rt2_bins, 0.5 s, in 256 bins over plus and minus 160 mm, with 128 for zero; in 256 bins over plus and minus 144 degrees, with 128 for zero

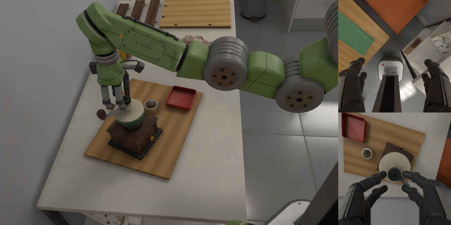R 437 -604 205, 0 0 -100, 65 76 -1, 34, tips 19 -25 146, 18 25 146, -18 24 147, -18 -24 147. L 513 -57 146, 0 0 -100, 0 -100 0, 126, tips 18 74 147, 18 -74 147, -18 -74 147, -18 74 147. Base. Camera 644 -6 832, -35 -56 -76, -80 59 -7

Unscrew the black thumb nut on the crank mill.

0 114 125 129 128 128 73 203 127 131 128 128 125 128 128 124 128 128 132 128 128 128 128 128 128 128 0 128 128 128 128 128 128 128 128 128 128 128 128 128 128 128
